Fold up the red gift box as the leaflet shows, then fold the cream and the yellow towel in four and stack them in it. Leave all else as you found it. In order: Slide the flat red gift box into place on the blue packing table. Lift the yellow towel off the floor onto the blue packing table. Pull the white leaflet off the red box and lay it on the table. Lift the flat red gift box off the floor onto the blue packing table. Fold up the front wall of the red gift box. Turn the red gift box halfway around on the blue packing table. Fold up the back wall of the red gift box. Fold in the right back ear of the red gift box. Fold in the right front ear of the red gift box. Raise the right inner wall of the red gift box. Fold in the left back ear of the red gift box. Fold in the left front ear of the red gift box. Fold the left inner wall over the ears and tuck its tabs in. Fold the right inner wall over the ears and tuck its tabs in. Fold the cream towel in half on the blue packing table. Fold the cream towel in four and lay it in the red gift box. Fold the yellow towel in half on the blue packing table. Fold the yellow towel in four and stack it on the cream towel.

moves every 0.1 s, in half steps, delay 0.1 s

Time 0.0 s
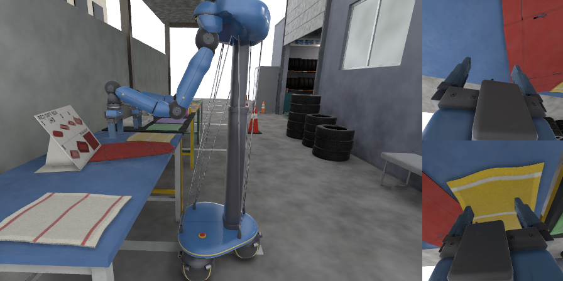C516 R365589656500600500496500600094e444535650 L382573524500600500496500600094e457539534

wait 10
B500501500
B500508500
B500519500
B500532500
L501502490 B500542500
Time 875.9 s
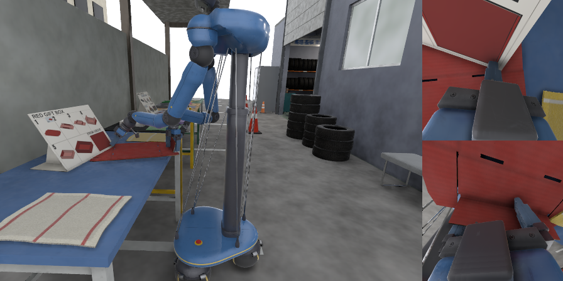C516 R441609589496600499431497572094e502563642 L345605588437578495492500600000e448551548

L471500495
L467500493
R521506508 L464500492
L464500492
hold
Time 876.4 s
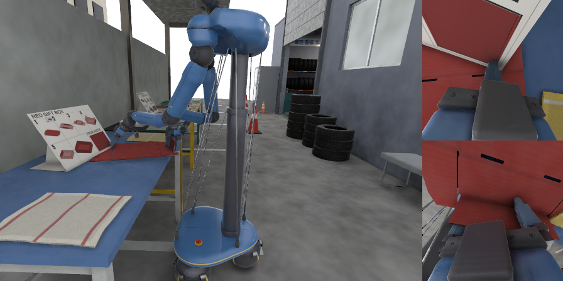C516 R440609589495600499430497572094e502563642 L344605588438578495492500600000e447551548

hold
L464500492
L461500491
L460500492
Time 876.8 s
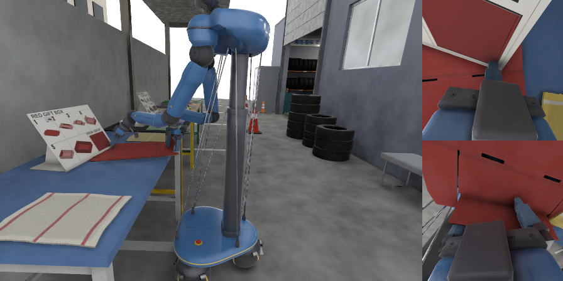C516 R440609588494600499430497571094e502563642 L344605588438578495492500600000e446550548

L459500491
hold
hold
hold
hold
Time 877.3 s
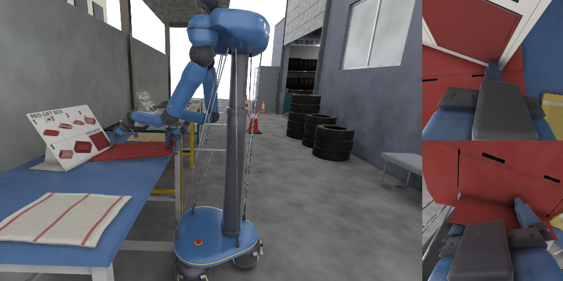C516 R440609588493600499429496571094e502563642 L343605588438578495492500600000e446550548

hold
hold
hold
hold
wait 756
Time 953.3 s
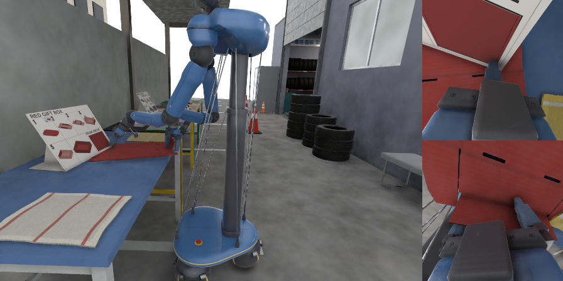C516 R440609588493600498429496570094e502563642 L343605588438578495492500600000e446550548

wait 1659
L466500491
L464500492
L463500490
L461500491
hold
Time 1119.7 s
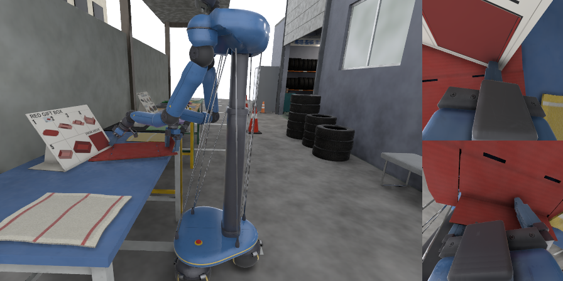C516 R440608588493600498429496570094e502563642 L343604588438578495492500600000e446550549

R531510511504516483500
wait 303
L461500491
hold
L460500490
hold
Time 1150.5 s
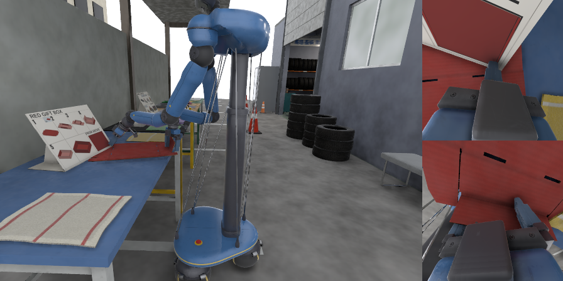C516 R439609588492600498429496570094e502563642 L342604588438578495492500600000e445550549

hold
hold
hold
hold
hold
hold
hold
hold
hold
hold
hold
hold
hold
hold
hold
hold
hold
hold
hold
hold
hold
hold
hold
hold
hold
hold
hold
hold
hold
hold
hold
hold
hold
hold
hold
hold
hold
hold
hold
hold
hold
hold
hold
hold
hold
hold
hold
hold
hold
hold
hold
hold
hold
hold
hold
hold
hold
hold
hold
hold
hold
hold
hold
hold
hold
hold
hold
hold
hold
hold
hold
hold
hold
hold
hold
hold
hold
hold
hold
hold
hold
hold
hold
hold
hold
hold
hold
hold
hold
hold
hold
hold
hold
hold
hold
hold
hold
hold
L461500491
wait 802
L461500491
hold
L460500490
hold
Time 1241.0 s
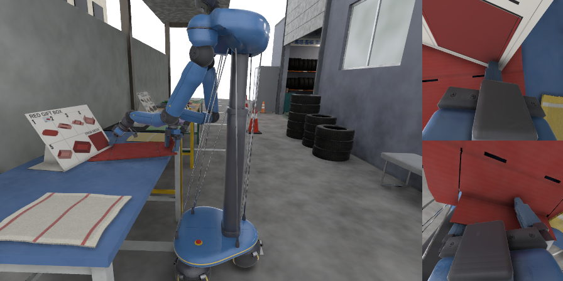C516 R439608588492600498428496570094e502563642 L342604588438578495492500600000e445549549

L459500491
hold
hold
hold
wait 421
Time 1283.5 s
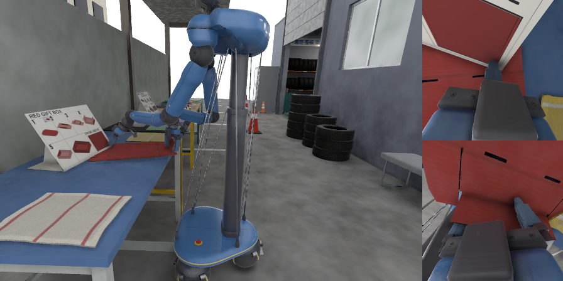C516 R439608588492600498428495569094e502563642 L342604588438578495492500600000e445549549

hold
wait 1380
L460502490
hold
hold
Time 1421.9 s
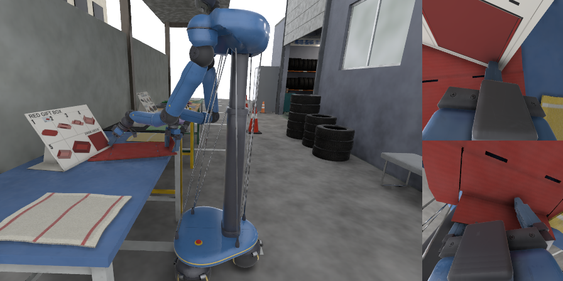C516 R439608588492600499428495569094e502563642 L341604588438578495492500600000e445549549

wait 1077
L463502490
hold
hold
hold
hold
hold
hold
hold
hold
hold
hold
hold
hold
hold
hold
hold
hold
hold
hold
hold
hold
hold
hold
hold
hold
hold
hold
hold
hold
hold
hold
hold
hold
hold
hold
hold
hold
hold
hold
hold
hold
hold
hold
hold
hold
hold
hold
hold
hold
hold
hold
hold
hold
hold
hold
hold
hold
hold
hold
hold
hold
hold
hold
hold
hold
hold
hold
hold
hold
hold
hold
hold
hold
hold
hold
hold
hold
hold
hold
hold
hold
hold
hold
hold
hold
hold
hold
hold
hold
hold
hold
hold
hold
hold
hold
hold
hold
hold
hold
hold
hold
hold
hold
hold
hold
hold
hold
hold
hold
hold
hold
hold
hold
hold
hold
hold
hold
hold
hold
hold
hold
hold
hold
hold
L461502491
hold
L460502490
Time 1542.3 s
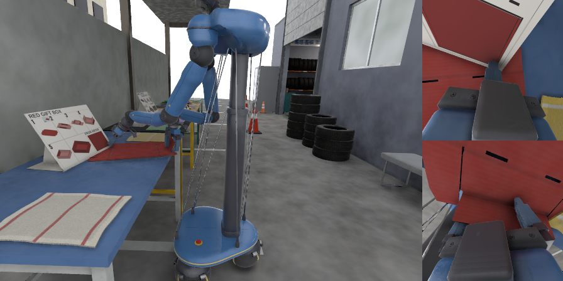C516 R439608588492600499428495569094e502563642 L341604588438578495492500600000e444549549

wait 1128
L463502490
hold
hold
hold
hold
hold
hold
hold
hold
hold
hold
hold
hold
hold
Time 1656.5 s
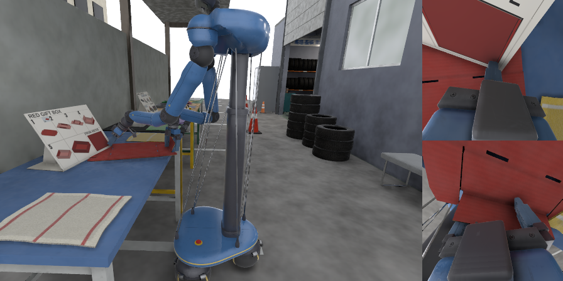C516 R439608588491600499428495569094e502563642 L341604588438578495492500600000e444549549

hold
hold
hold
hold
hold
hold
hold
hold
hold
hold
hold
hold
hold
hold
hold
hold
hold
hold
hold
hold
hold
hold
hold
hold
hold
hold
hold
hold
hold
hold
hold
hold
hold
hold
hold
hold
hold
hold
hold
hold
hold
hold
hold
hold
hold
hold
hold
hold
hold
hold
hold
hold
hold
hold
hold
hold
hold
hold
hold
hold
hold
L461502491
L460502490
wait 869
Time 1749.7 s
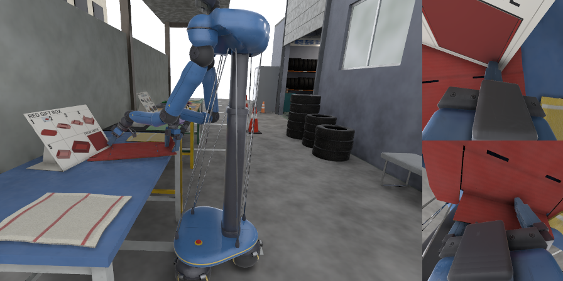C516 R439608588491600499428494569094e502563642 L340604588438578495492500600000e444549549

hold
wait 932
L469502491
L476502492
L481504493
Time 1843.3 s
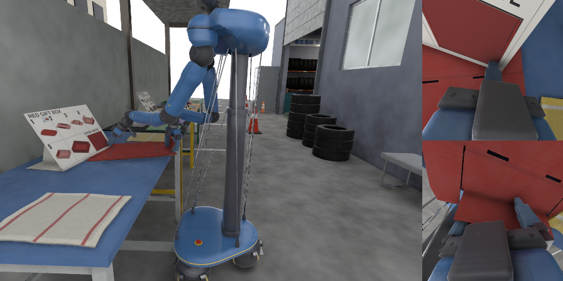C516 R439608588492600499428495569094e502563642 L340604588437578495492500600000e444549549

L486504492
L491504494
L494504494
L495504496
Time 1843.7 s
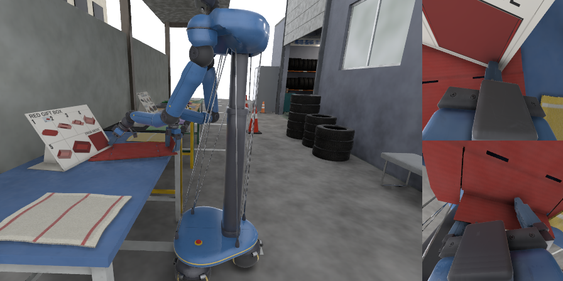C516 R441608588493600499428496570094e502563642 L342604588437577495492500600000e446550548

L497504495
L501504497
L503504498
hold
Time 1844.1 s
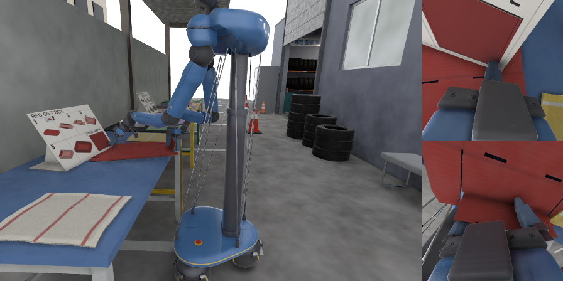C516 R442608589495600500430497571094e502563642 L344604588436577495491500600000e448551548

hold
hold
hold
hold
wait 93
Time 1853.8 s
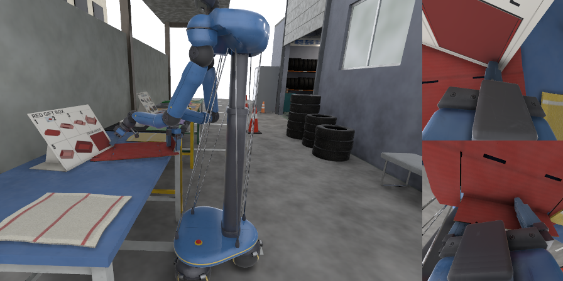C516 R442608589496600500431497572094e502563642 L344604588436577495491500600000e448551548

hold
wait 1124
R513510509501506490500 L495504496
R511504507501500490500 L497502495
R510494505499494491500 L501502494
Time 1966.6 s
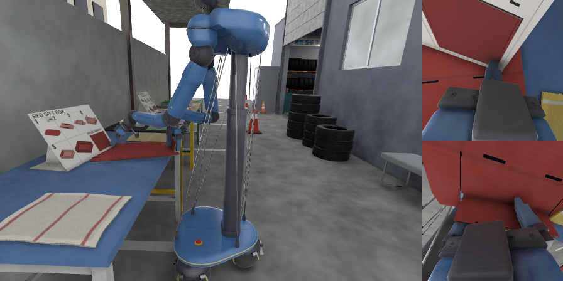C516 R442608589497600500430497571094e502563642 L344604588436577495491500600000e448551548

R507482503498492494500 L506500494
R501466502500492496500 L509498492
R497454499501494497500 L512496493
R496452498 L513494494
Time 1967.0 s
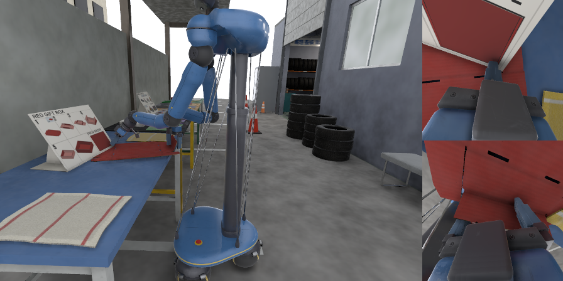C516 R443602590499600500424500565094e501563641 L345604587436576494491500600000e450553546

R497466499 L514496496
R497486499 L511498498
hold
R500500500 L500500500
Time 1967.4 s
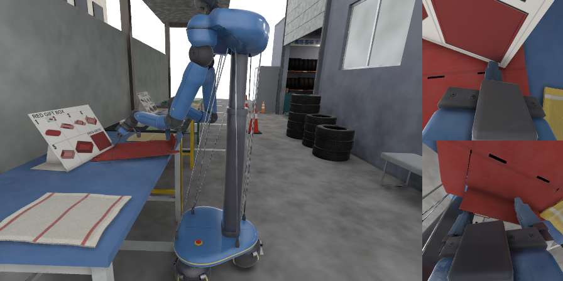C516 R442596589500600500424500565094e499563639 L348603586436577494491500600000e452554545

hold
R498500501500500500460 L499500498500500500540
R489500502497504499460 L501500494501500497540
R480500506497508499460 L504498488501498494540
R470500509497510499460 L504498481502498492540
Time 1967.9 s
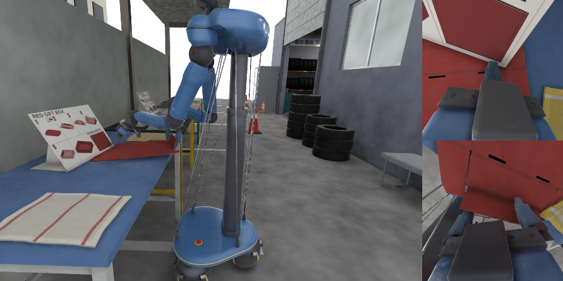C516 R441596590500600499425501567084e499564638 L348603585437577494491500600000e452554545

R478500507497508499460 L505498478504500491540
R492500503499504498460 L505500485503500493540
R498500501500504500460 L502500496501500497540
R501500502500506500460 L501500502497500499540
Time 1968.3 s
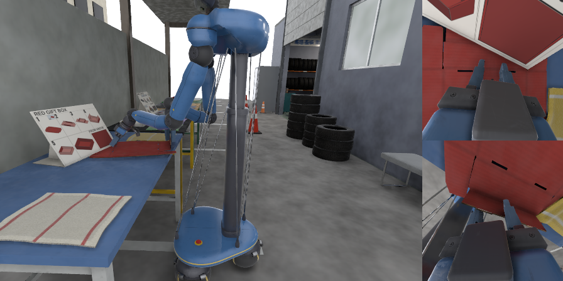C516 R437596591501600498427502568032e498564636 L349602582441581495490498599051e452554543

L501500502498500501536
hold
hold
hold
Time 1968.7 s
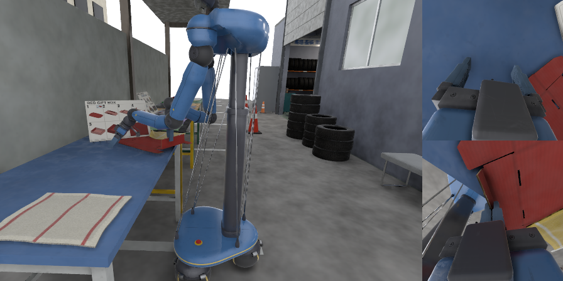C516 R437596591500600498428502569003e498564637 L349602582441581495490499600094e452554544

R499498498500500500500
R499498498
hold
hold
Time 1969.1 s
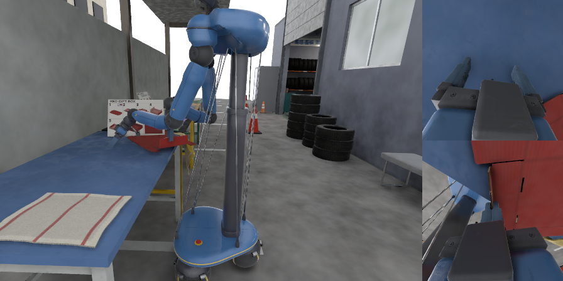C516 R437596591500600498430502571004e498564637 L349602582441581495490499600094e452554543

hold
hold
hold
hold
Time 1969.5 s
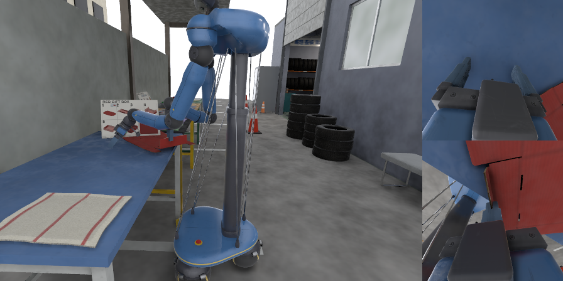C516 R437596591500600498429502570002e498564637 L349602582441581495490499600094e452554543

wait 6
R500500500500498500524
hold
hold
hold
hold
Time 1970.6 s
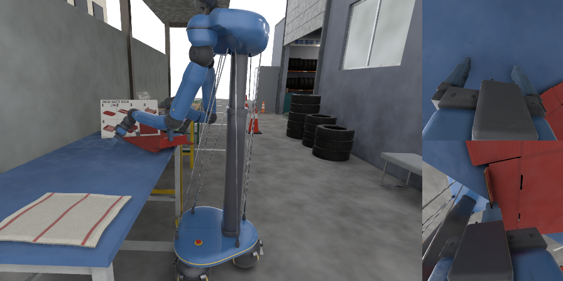C516 R437596591500600498429501571006e498564637 L349602582441581495490499600094e452554543

hold
L500498500
hold
hold
hold
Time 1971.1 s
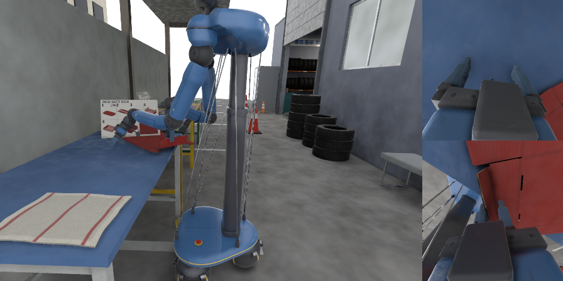C516 R437596591500600498429502570026e498564637 L349602582441581495490499600094e452554543

R500496500497500502500
R499492498496500505500
R495486496493500507500
R494482494490500511500
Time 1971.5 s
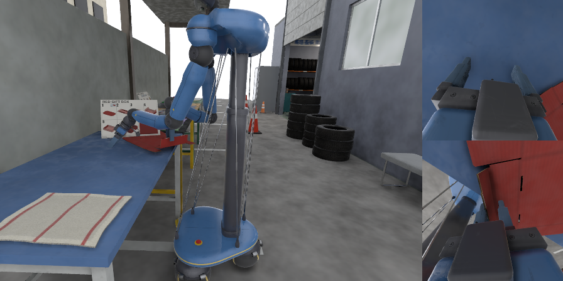C516 R436595590497600494428502570026e499564637 L349602582441581495490499600094e452554543

R494480494487500513500 L500500500
R493476493486502516500
R493476493486502516500
R494480494489500512500
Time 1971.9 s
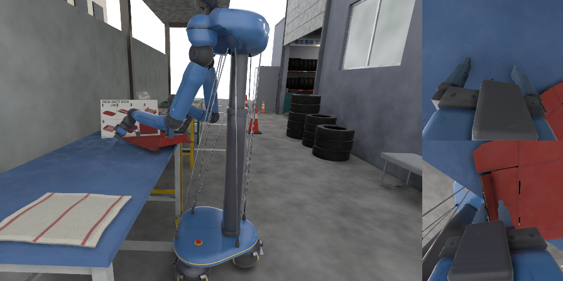C516 R435590589486598485429501570026e504563640 L349602582441581495490499600094e452554543

R495486496491500508500
R496490498494500506500
R497494499498500504500
hold
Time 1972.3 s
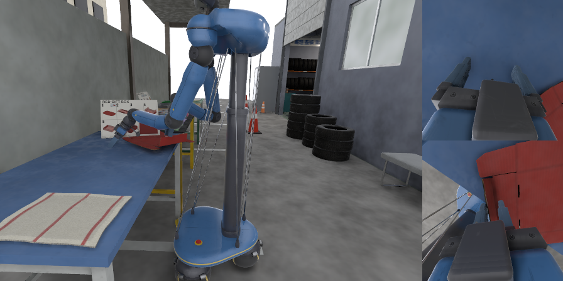C516 R434588588481596480429501570026e506562642 L349602582441581495490499600094e452554544

R500500500
hold
R500500500500500500540
R500500500500500500540
R500500500500500500540
R500500500500500500540
R500498500500500500540
R500498500500500500540
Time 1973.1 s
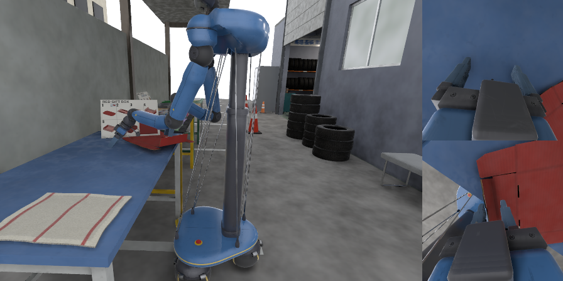C516 R434588588481596480429500570049e506562642 L349602582441581495490499600094e452554543

R500500500500500500538
hold
hold
hold
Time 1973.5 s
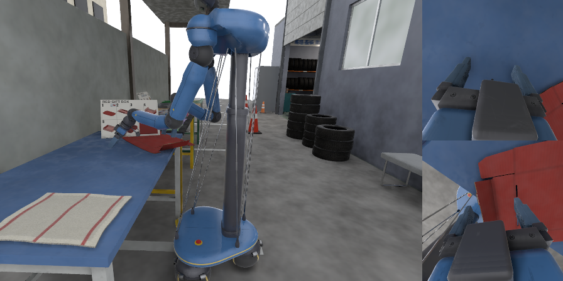C516 R434588588481596480429500570094e506562642 L349602582441581495490499600094e452554543

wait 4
R495500508500506500500 L505498492501500497500
R489500516500512500500 L510496482
R482500523502516499500 L515494471500500496500
R475500532502520499500 L519490462501500494500
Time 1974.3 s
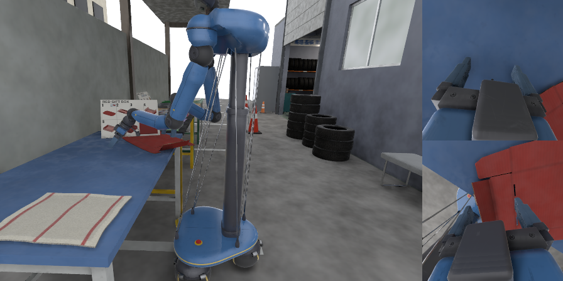C516 R432588591480596481433501574094e506562641 L350602579442582495490499600094e454556541

R467502542501526497500 L523490450502500492500
R462502548501532497500 L528488444501500490500
R461502551503534498500 L529488441499500491500
R462502552503534498500 L529488441499500491500
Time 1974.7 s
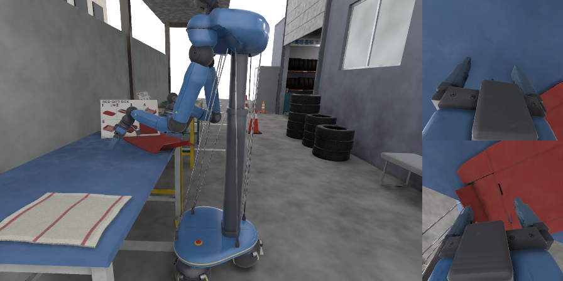C516 R425588600479597486450501587094e505563636 L356599568448585496490499600094e459559535

R459500552501534497500 L529488441501500490500
R461502551501534497500 L530488439501500490500
R461502551503532498500 L530488439500500488500
R462502552503532498500 L529486441501500490500
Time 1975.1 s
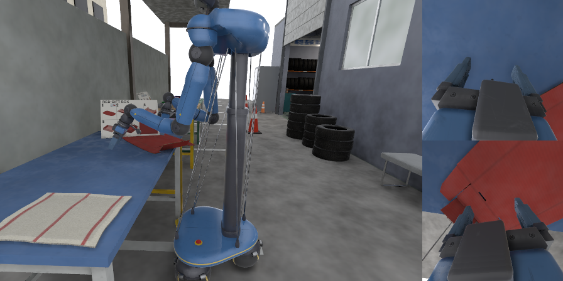C516 R416589612478597493474501597094e499564632 L362597555454589496491499600094e464561530

R464502549502534496500 L529488441501500490500
R467506545501534494500 L529488441499500491500
R469510541500532496500 L531488440499500491500
R472512539498532494500 L531490440501500490500
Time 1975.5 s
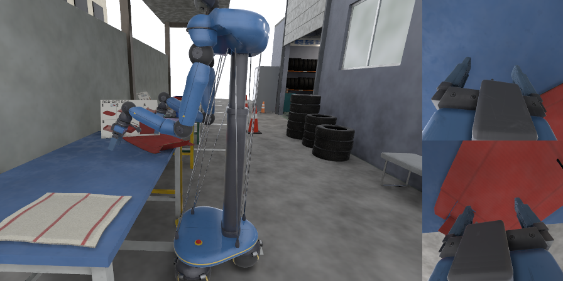C516 R408590622481598499500501600094e492564630 L369594542460592497491500600094e468562526

R475512535498534494500 L532496442501500490500
R476512534498532494500 L532498442499500491500
R476514534497532492500 L534498441498502494500
R475514532497532492500 L534498441500502493500
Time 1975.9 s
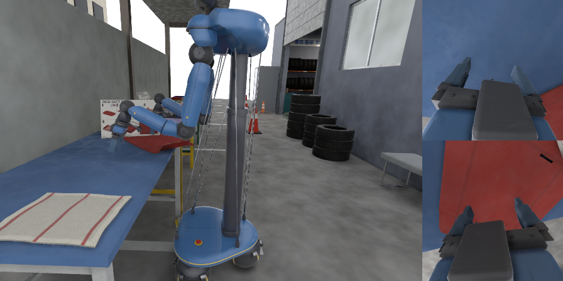C516 R403593630486599501525502597094e484564630 L376593528467594497491500600094e472563523

R477514531497532492500 L534498441500502493500
R478514533497532492500 L534498441500502493500
R476514534497532492500 L534500441499502491500
R475514532497532492500 L532498442500502493500
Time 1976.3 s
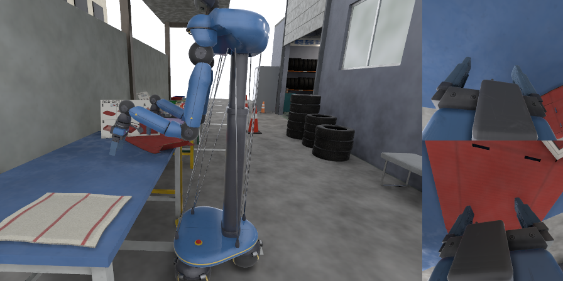C516 R398596637492600501545502589094e478564630 L382592517471596498493500600094e475564521

R475516532497532492500 L532498442500502493500
R477520531498532494500 L532498442500502493500
R483526525500526496500 L529498449500502493500
R487532517498518497500 L524500459498500494500
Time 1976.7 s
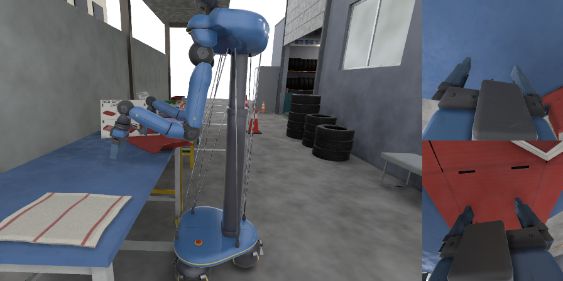C516 R392601645499600501568500573094e469562633 L390592502477597500495499600094e477564519

R494532509 L518500469
R499528503500502500500 L513498480499500498500
R502516499 L507498489
hold
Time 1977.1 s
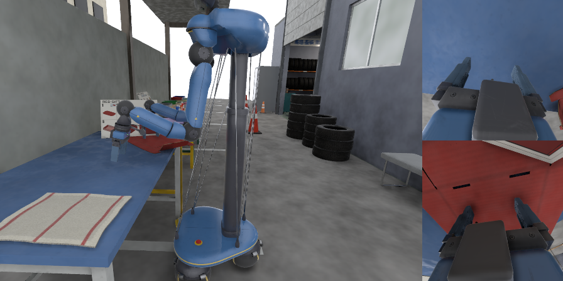C516 R391607646500600500572500569094e469562633 L394592496479598499496500600094e477564519

hold
hold
hold
R498502501
hold
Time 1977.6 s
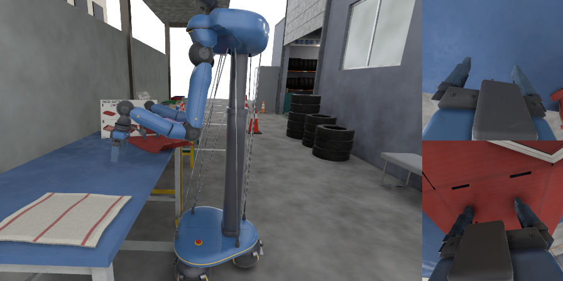C516 R391608646500600500572500569094e469562633 L394592496479598499496500600094e477564519

R500504500
R500506500
R502506499
R502504499
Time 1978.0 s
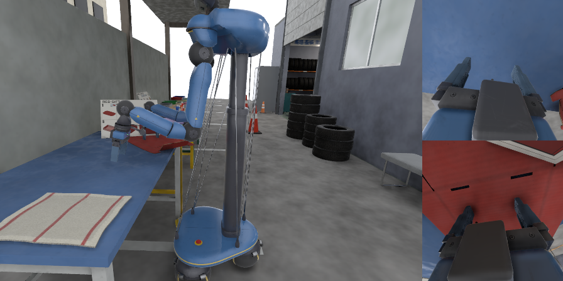C516 R391609646500600500572500569094e469562633 L394592496479598499496500600094e477564519

R502506499
hold
R502508499
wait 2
R500506496499498498500
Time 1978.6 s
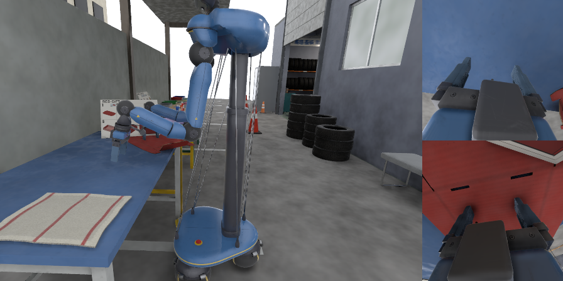C516 R391609646500600501572500569094e469562633 L394592496479598499495500600094e477564519

R497506488499496498500
R494506480498494501500
R493506474498494501500
R490506469498492501500
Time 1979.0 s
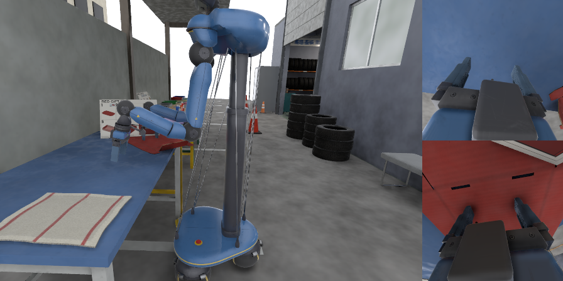C516 R390609643500600501570499571094e468562632 L394592496479598499496500600094e477564519

R486506464498490501500
R487506461498488501500
R486506459498488501500
R486506459498488501500
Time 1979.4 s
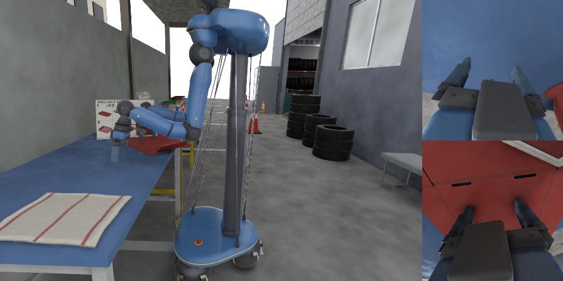C516 R387609636500600501565499576094e466562631 L394592496479598499495500600094e477564519

R487506461498486501500
R490506461498486501500
R490506461498484501500
R490506461498484501500
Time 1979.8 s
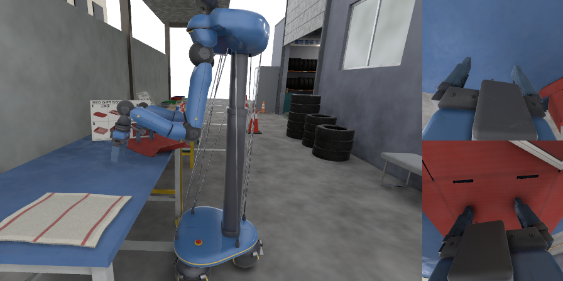C516 R385609627500600501556499583094e463561629 L394592496479598499495500600094e477564519

R491506463498484501500
R494506464498484501500
R494506464498484501500
R494506464498484501500
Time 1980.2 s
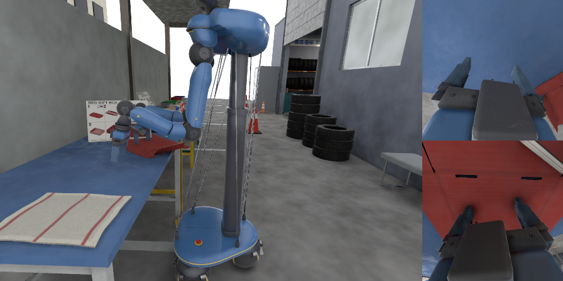C516 R383609619500600501546499589094e461560627 L394592496479598499495500600094e477564519

R492506465498484501500
R492506465498482501500
R492506465498482501500
R493506462497484499500
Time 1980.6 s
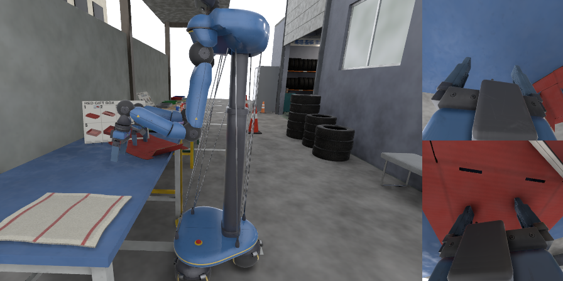C516 R381609612500600501536499593094e459560625 L394592496479598499495500600094e477564519

R491506463497484499500
R491506463498484501500
R492506465498484501500
R492506465498484501500
